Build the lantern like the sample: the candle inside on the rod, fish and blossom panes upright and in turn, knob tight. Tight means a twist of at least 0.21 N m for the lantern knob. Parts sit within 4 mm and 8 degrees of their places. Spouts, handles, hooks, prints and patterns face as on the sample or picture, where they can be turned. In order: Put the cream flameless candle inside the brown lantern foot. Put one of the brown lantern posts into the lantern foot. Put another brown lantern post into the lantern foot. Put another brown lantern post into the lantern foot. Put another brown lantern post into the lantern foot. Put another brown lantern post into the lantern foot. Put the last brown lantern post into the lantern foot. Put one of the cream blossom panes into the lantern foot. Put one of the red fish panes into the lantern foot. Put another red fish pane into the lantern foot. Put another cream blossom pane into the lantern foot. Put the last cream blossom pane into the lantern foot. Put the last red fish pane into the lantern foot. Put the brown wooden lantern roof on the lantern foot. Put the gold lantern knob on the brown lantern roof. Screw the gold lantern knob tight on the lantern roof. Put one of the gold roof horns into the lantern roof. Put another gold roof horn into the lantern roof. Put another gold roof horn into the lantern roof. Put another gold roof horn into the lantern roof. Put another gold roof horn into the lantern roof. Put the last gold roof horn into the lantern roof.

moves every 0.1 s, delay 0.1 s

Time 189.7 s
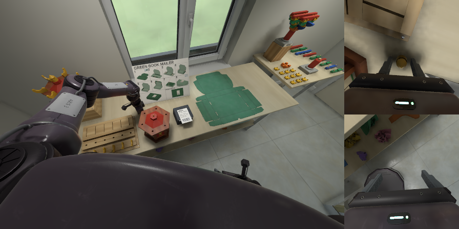C559 R575677263507594533597500478110e551594163 L441698370500600500450500587050e424577317

hold
L500499499500499500460
L500499499500499500460
L500499499500500500460
L500499499500500501460
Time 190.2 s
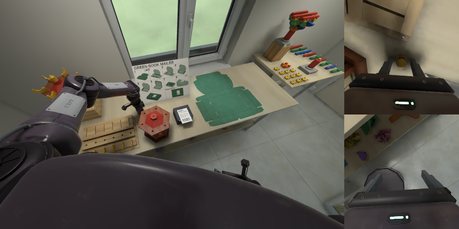C559 R575678263507594533597500478110e551594163 L441698370500600500449500586050e425577317

L500499499500500501467
hold
hold
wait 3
L501488499
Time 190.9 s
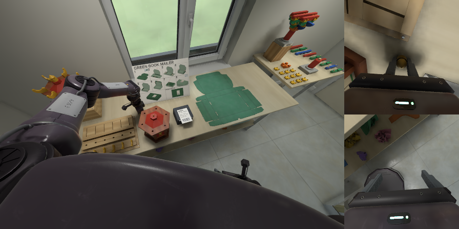C559 R575678263507594533597500478110e551594163 L441698370500600500449500586027e425577317

L501476498
L501463498e482472500
L502453496500499500500e479468499
L505445494500496500500e477468496
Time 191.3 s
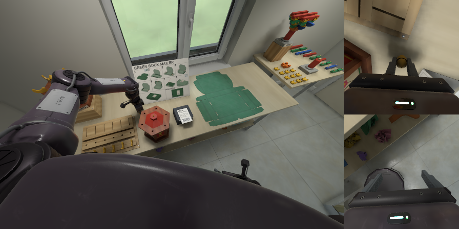C559 R575678263507594533597500478110e551594163 L441689369500600500450500586027e419570317

L508443491500494500500e478469493
L513443487500492500500e481472493
L517446482499489500500e484477492
L523450477499486500500e488482492
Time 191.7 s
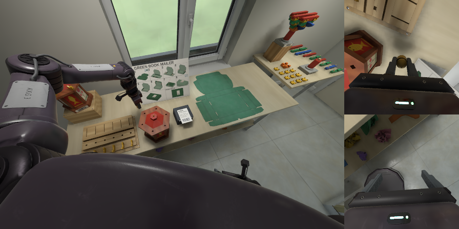C559 R575678263507594533597500478110e551594163 L445665366500600501442499582027e409556314

L527455472499483500500e490485493
L531461468499480500500e495487496
L534465465499478500500e502482500
L537467464500477500500e507477503
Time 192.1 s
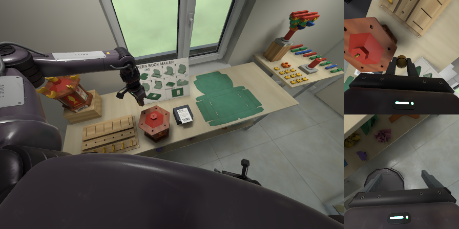C559 R575677263507594533597500478110e551594163 L456644355500600500424500565027e404548310

L536471464500477500500e513476505
L531477468499480500500e513478505
L525483473499483500500e512486505
L517493482499489499500e509495504
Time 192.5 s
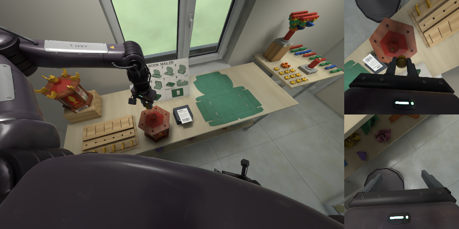C559 R575678263507594533597500477110e551595163 L470632340499600501407499537027e407539312

L509502491500494499500
L503509496
L501512498500499500500
L500508499
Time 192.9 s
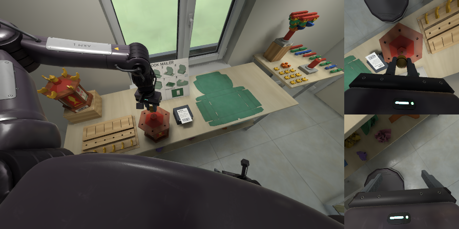C559 R575678263507594533597500478110e551595163 L475631335500600500403500526027e410538313

hold
hold
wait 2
L500500499
hold
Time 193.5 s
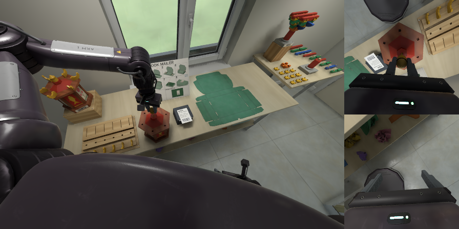C559 R575678263507594533597500478110e551595163 L475634335500600500403500525027e410539314

hold
hold
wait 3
L500507499
L500515500
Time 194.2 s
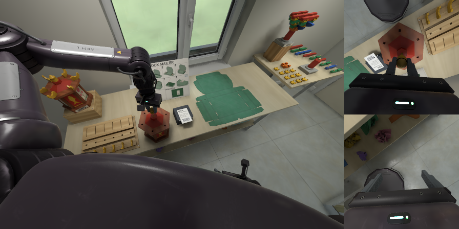C559 R575678263507594533597500478110e551595163 L475635335500600500403500525027e410539314

L500519500
L499518499500500499500
L500513499
L500509499
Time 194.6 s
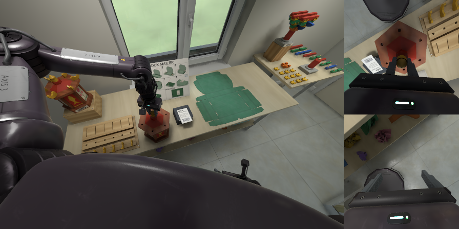C559 R575678263507594533597500478110e551595163 L475643335501600500403501525027e411543315

L500507499
L500506499
L500503499
hold
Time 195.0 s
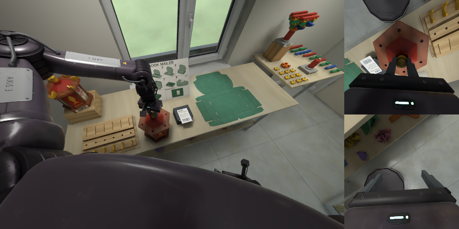C559 R575678263507594533597500478110e551595163 L475646335501600500403501525027e411545315

hold
L500501499500522500500e503495501
L500501499500544500500
L500501499500552500500
L500501499501552500500e507491502
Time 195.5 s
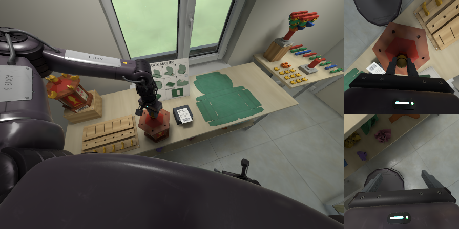C559 R575678264507594533597500478110e551595164 L475646336501600500416501555027e412543316

L500501499501552500500
L500501499500552500500
L500501499500553500500
L500501499500553500500e503499501
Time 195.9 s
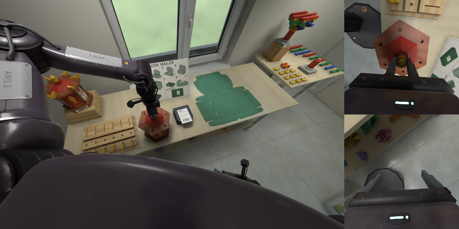C559 R575678264507594533597500477110e551595164 L475646336500600499479501598027e414540316

L500501499500552500500
L500501499501552500500e499503500
L500501499501553500500
L500501499500553500500
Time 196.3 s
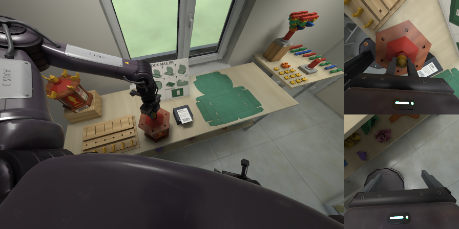C559 R575678264507594533597500478110e551595164 L475646335500600500555500584027e415539316

L500501499500552500500e498501500
L500501499500552500500
L500501500500553500500
L500500500500553499500e500503500
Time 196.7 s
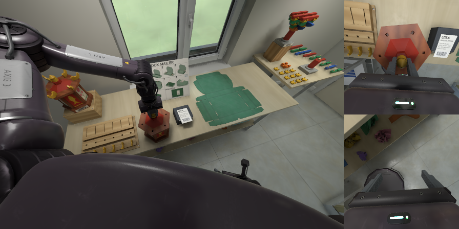C559 R575678264507594533597500478110e551595164 L475646335500600500595500530027e415539316

L500500500500552500500
L500500500500552500500e499502500
L500500499500552499500
L500500499500552499500
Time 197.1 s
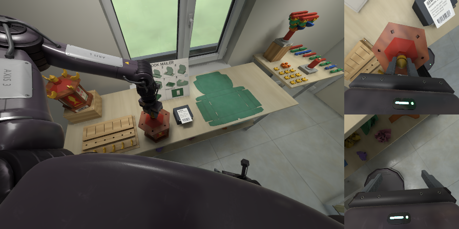C559 R575678264507594533597500478110e551595164 L475646335499600500588500453027e415539316

L500500499500552500500e498502500
L500500499500552500500
L500500499500552500500
L500500499500552500500e498503500
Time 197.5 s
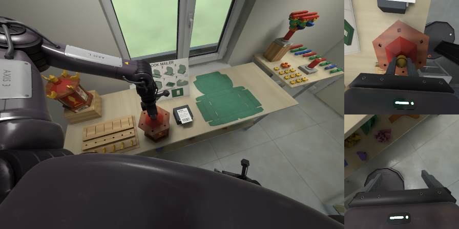C559 R575678263507594533597500478110e551595163 L475646335500600500519500402027e415539316

L500500499500552500500
L500500499500552500500
L500500499500552500500
L500500499500548500500
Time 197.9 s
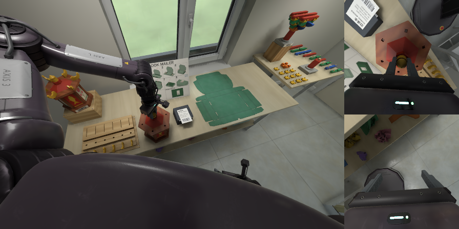C559 R575678263507594533597500478110e551595163 L475646335500600500444500417027e415538316

L500500499500530500500
L500500499500511500500
hold
hold
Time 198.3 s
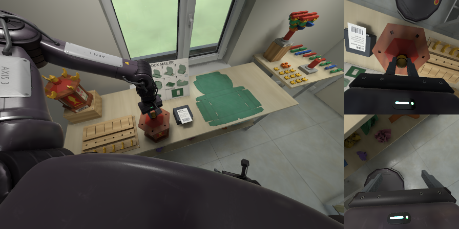C559 R575678263507594533597500478110e551595163 L475646335500600500413500452027e416536316

L500500499500499500513
hold
hold
hold
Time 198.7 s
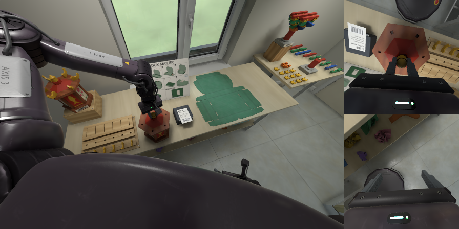C559 R575678263507594533597500478110e551595163 L475646335500600500413500451027e416536316

hold
hold
L500499499500497500500
L500499499500478500500
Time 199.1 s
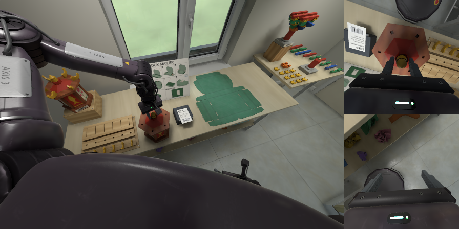C559 R575678263507594533597500478110e551595163 L475646335500600500413500450040e416536316

L500499499500458500500e497506500
L499500499500449500500
L500500500500447500500
L500500499500446500500
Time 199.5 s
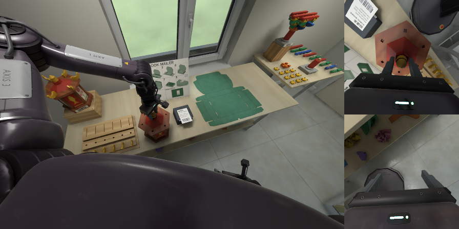C559 R575678263507594533597500478110e551595163 L475646335500600500458500409040e415539316

L500499499500447500500e498508500
L500499499500447500500
L500499499500447500500
L500500499500447500500
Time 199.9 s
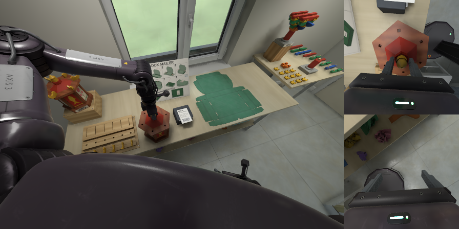C559 R575678263507594533597500478110e551595163 L475646335500600500537500407040e413543316

L500500499500447500500e499506500
L500499499500447500500
L500499499500447500500
L500500499500447500500
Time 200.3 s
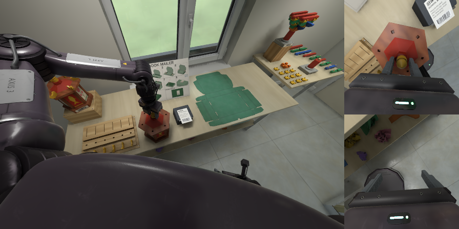C559 R575678263507594533597500478110e551595163 L475647335501600500593499463040e411547315

L500500499500447501500
L500499499500446501500e499506500
L500499499500446500500
L500499499500447500500e498506499
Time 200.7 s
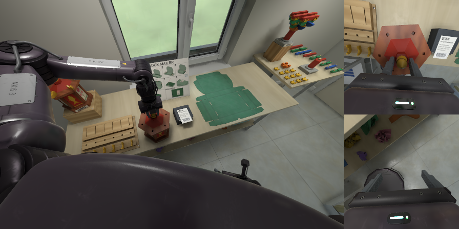C559 R575677263507594533597500478110e551594163 L475646335500600500591500542040e410549315

L500499499500447500500
L500500499500447500500e500502500
Re502498501 L501499499500447500500e503495502
L501500499500447500500
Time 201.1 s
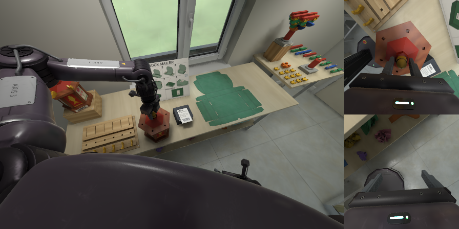C559 R575678263507594533597500478110e551595163 L475646335500600500532500595040e409552315

L500500499500447500500
Re501501501 L500499499500447500500e501499501
L500499499500446500500e503493501
L500499499500447500500
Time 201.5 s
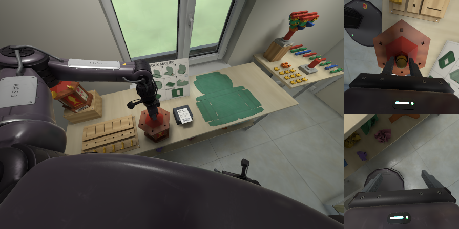C559 R575678263507594533597500478110e552595163 L475646335500600500454500589040e410552315

L500500499500447500500
L500500499500447500500e499506500
L500499499500450500500
L500499499500469500500
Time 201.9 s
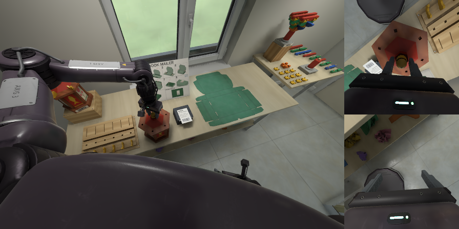C559 R575678263507594533597500478110e552594163 L475646335500600500404500528040e409553315

L500499499500490500500
hold
L500499499500500500500
L500499499500500500460
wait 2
